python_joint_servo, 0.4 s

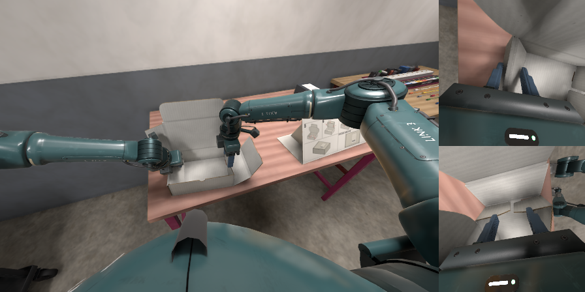R joints 92 26 -108 91 -88 73 151, 479 -99 84, 0 0 -100, -100 -5 0, 59. L joints 91 35 -117 109 -128 57 94, 491 120 56, 45 -8 -89, 4 -99 11, 37. Torso joints 400. Base. Head -8 45. Camera 108 -11 530, 70 -10 -71, -14 -99 0
right.servo_j([1.607, 0.458, -1.883, 1.587, -1.542, 1.270, 2.639])
right.gripper.move(0.059)
left.servo_j([1.584, 0.618, -2.038, 1.907, -2.238, 0.992, 1.644])
left.gripper.move(0.037)
torso.move(0.400)
base.move(0.000, 0.000, 0.000)
head.move(-0.140, 0.787)

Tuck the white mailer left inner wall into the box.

right.servo_j([1.593, 0.457, -1.891, 1.578, -1.549, 1.259, 2.637])
right.gripper.move(0.058)
left.servo_j([1.570, 0.520, -2.075, 1.844, -2.233, 1.112, 1.630])
left.gripper.move(0.029)
